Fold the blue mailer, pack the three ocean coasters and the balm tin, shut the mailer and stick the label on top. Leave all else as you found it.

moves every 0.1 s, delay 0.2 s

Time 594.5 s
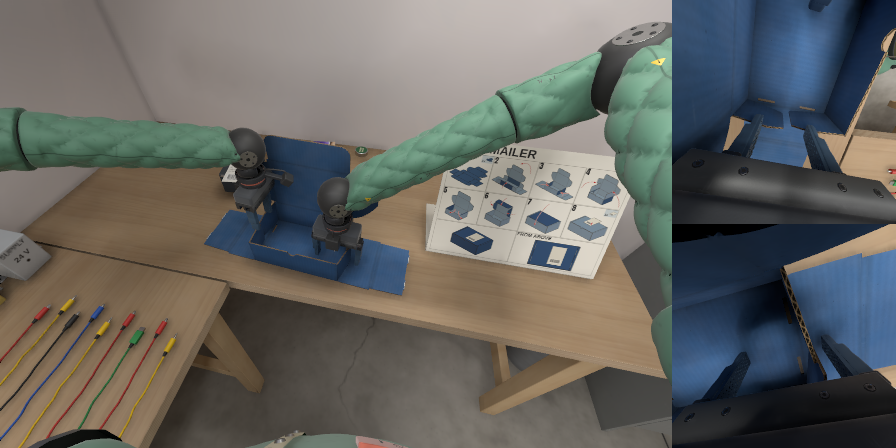C548 R500661367500600500595500468095e607540359 L450646386499600498468498405057e343553334 E502548

R532460490500500500493e535475480
R547479487e545488475
R556495484499500500493e552497471
R560501482e554501467
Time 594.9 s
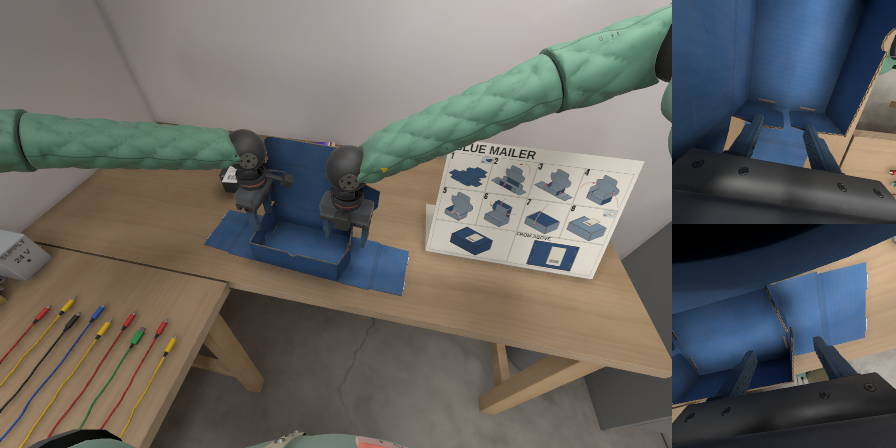C548 R508641365500600500595500468079e618526352 L450646387499600499468499405056e343553335 E502548

R562501482500500500493e554501462
R561501481e554502458
R558504482499500499495e550506458
R552517484e540513465
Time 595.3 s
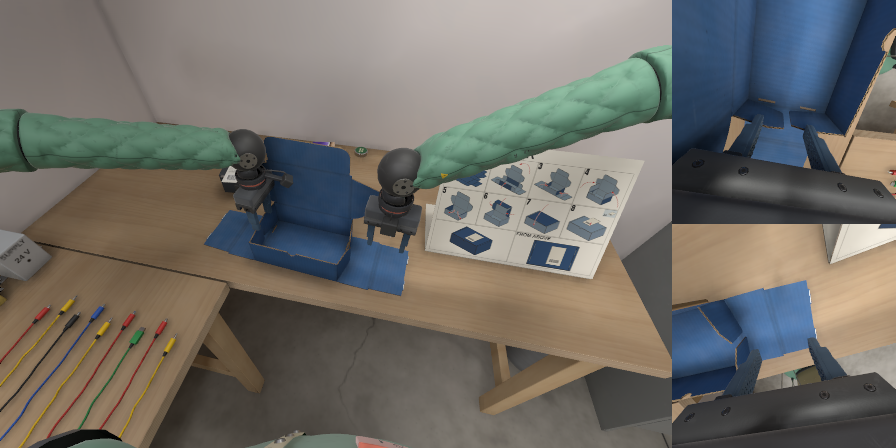C548 R532639357499600500595501468065e641524337 L450646387499600499468499405056e342553335 E502548

R543532487e529520475
R525544493e512526494
R507547498e496528511
R497538500e495531512
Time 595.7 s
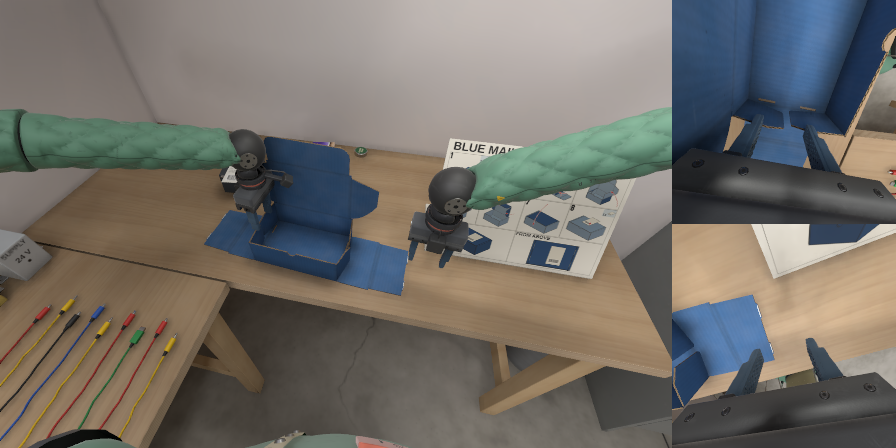C548 R554647351500600499595500468060e659529321 L450646387499600499468499405056e342553335 E502548

R496525500e501533504
R497513499e503525500
R499505500e504515498
hold
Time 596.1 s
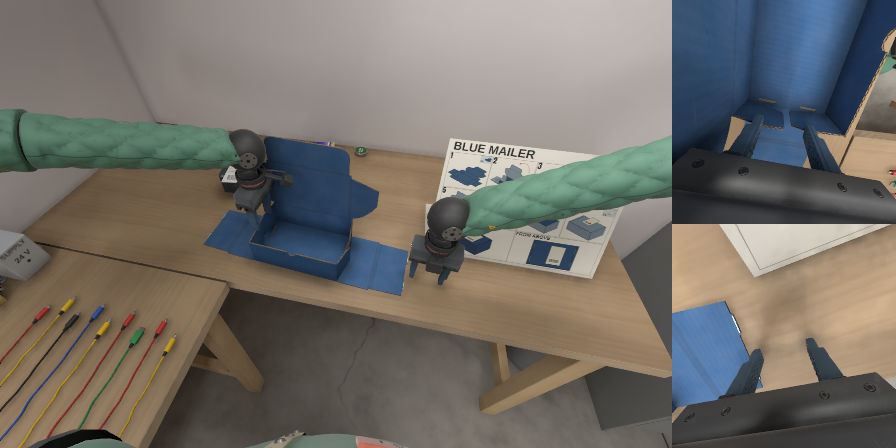C548 R556663350500600499595499468060e660543323 L450646387499600499469499405056e342553335 E502548

hold
hold
R496500504500499500500e496507504
R493500508e496511505
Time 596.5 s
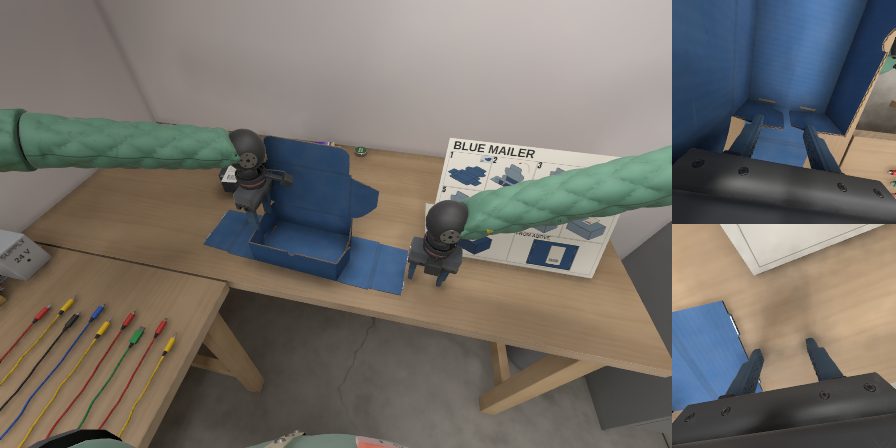C548 R556664350500600499595500469060e661546322 L450646387499600499469499405056e342553335 E502548

R493500507e496511505 Le505510505
R494500503e497512503
R496497501
R497493500
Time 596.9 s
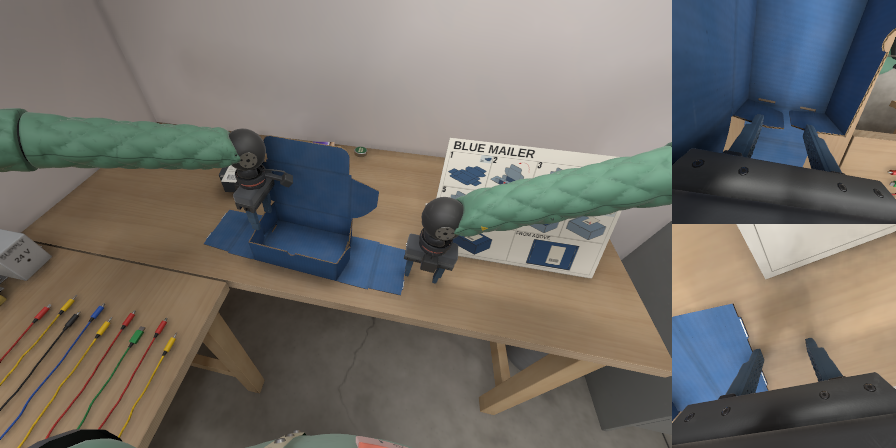C548 R554664353500600499595500469060e660549323 L450646387499600499469499405056e342553335 E502548

R496488501
R494484501
R491481502
R488479503
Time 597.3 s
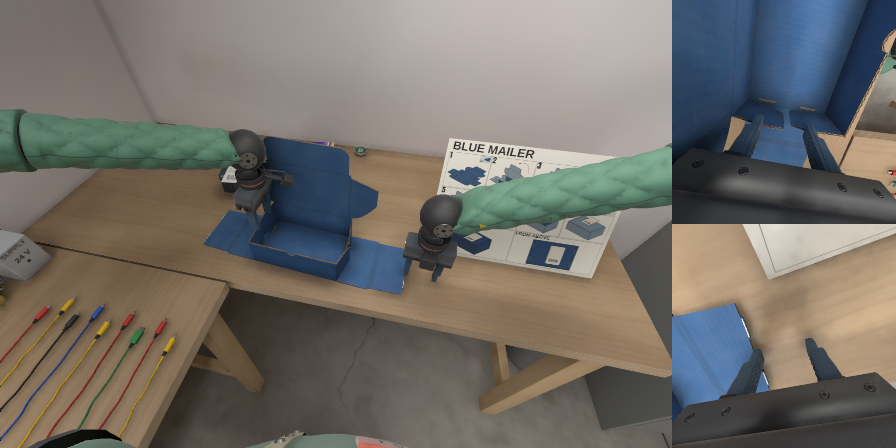C548 R553661353500600499595499470058e660549323 L449646387499600499469499405056e342553335 E502548

R484480504
R481483505
R477493506e482497518
R475507507e479502522
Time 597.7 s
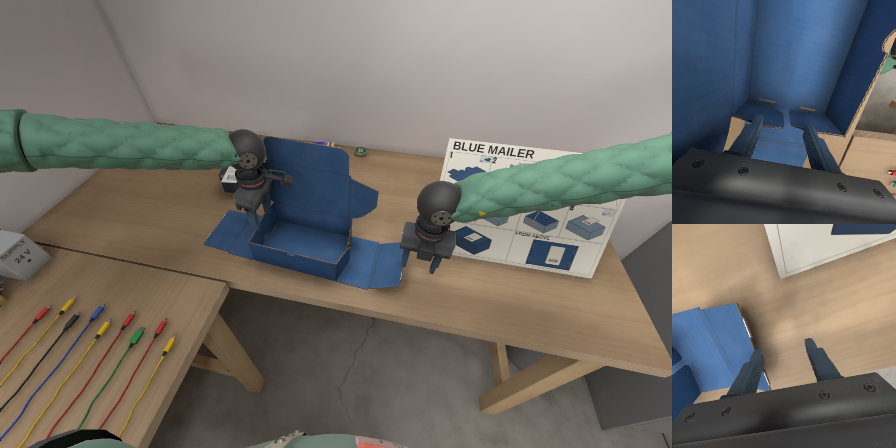C548 R549653354501600498595499469056e658545325 L449646387498600499469499405056e342553335 E502548

R476523507
R481531505
R489529503
R493518501
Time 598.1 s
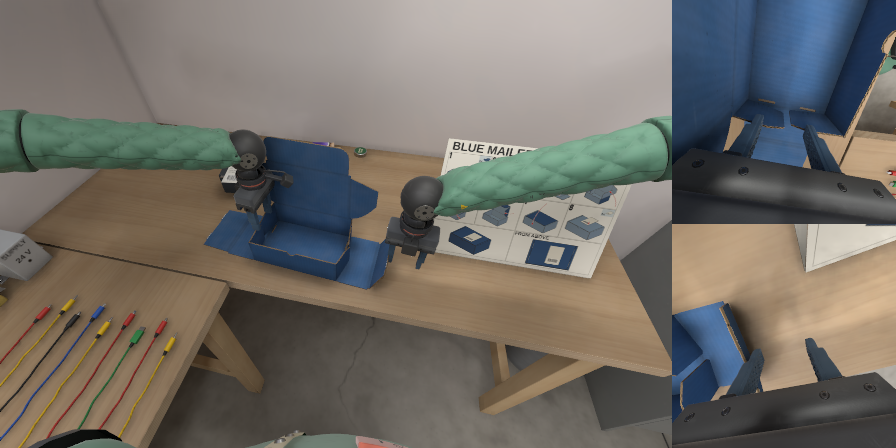C548 R540657357500600499595500469060e650550334 L450646387499600499469499405056e342554336 E502548

R494510500
R494504501
R494500501
R494500501
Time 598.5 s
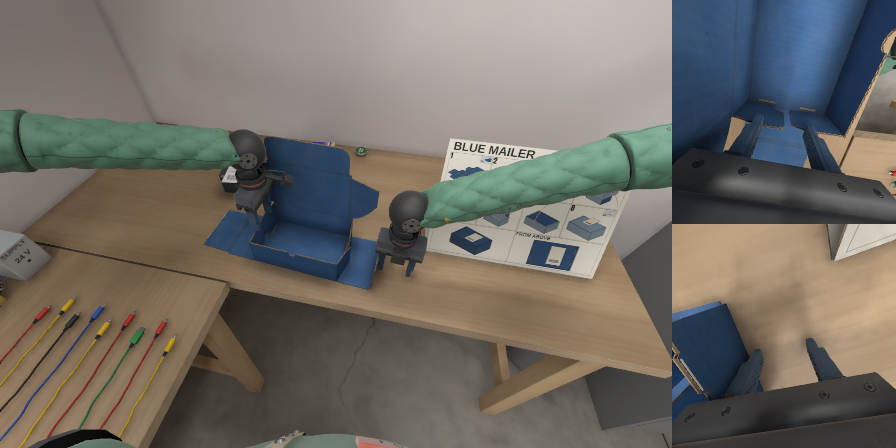C548 R537665358500600499595500469060e647553336 L450646387499600499469499405056e342553335 E502548

R495496501
R496490500
R496483501
R493478501e496487503
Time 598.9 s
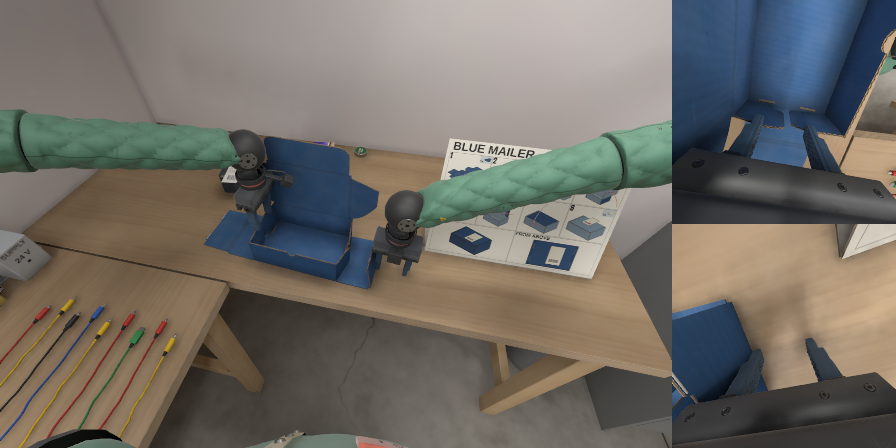C548 R535664358500600499595500469059e646552337 L450646387499600499469499405056e342553335 E502548

R488476498502500503500
R484475494502500506500
R480475491501500509500
R476475489500499512500
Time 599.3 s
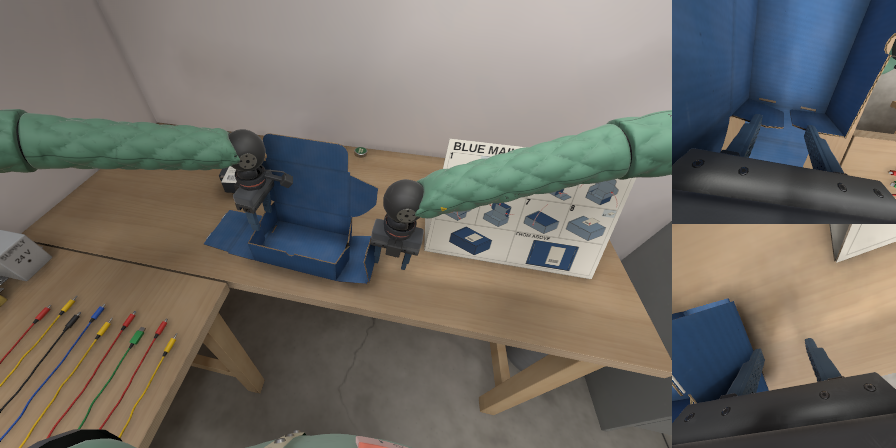C548 R533655358498600500595502469058e647548336 L450646387499600499469499405061e342553335 E502548

R471474488497500514500
R468476488495500514500e501502499
R464483494494500512500e490504508
R463490500493500509500
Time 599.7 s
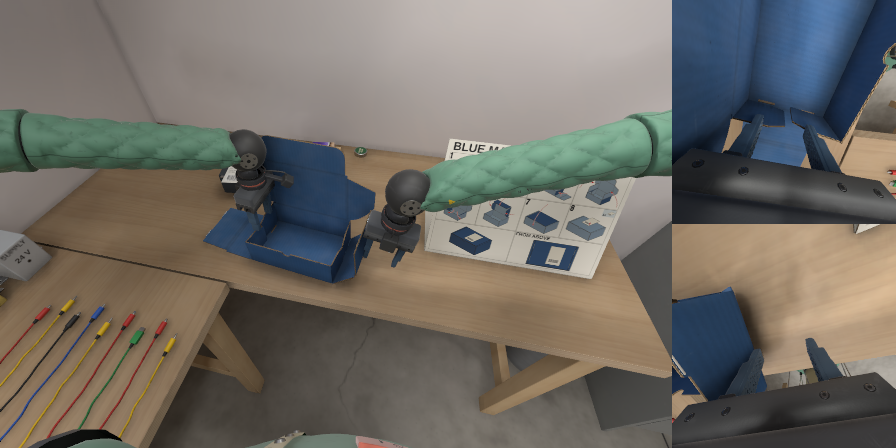C548 R524646354483599499594516469059e649548334 L450646387499600499468499405056e342553335 E502548

R465498504492500506500
R469504506493500503500
R476510506494500502500
R480513505495500501500
